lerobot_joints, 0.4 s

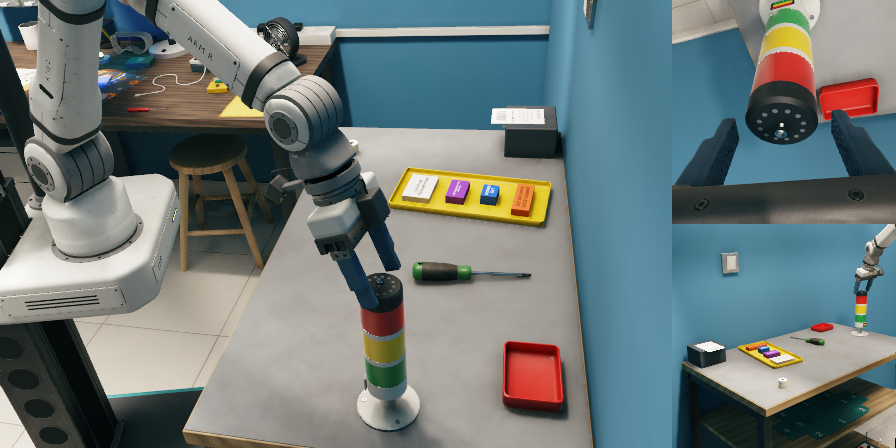R joints 37 24 98 0 35 -13, 553 -367 233, 31 -23 -92, 42 90 -8, 72. Torso joints 485. Camera 527 -986 748, -3 82 -57, 100 -3 -9
{"j1.pos": 36.8, "j2.pos": 23.9, "j3.pos": 98.5, "j4.pos": 0.5, "j5.pos": 35.0, "j6.pos": -12.7, "grip.pos": 65, "t1.pos": 485.2}

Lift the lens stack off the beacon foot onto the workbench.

{"j1.pos": 36.7, "j2.pos": 22.3, "j3.pos": 112.1, "j4.pos": 1.9, "j5.pos": 7.2, "j6.pos": -8.5, "grip.pos": 65, "t1.pos": 485.2}
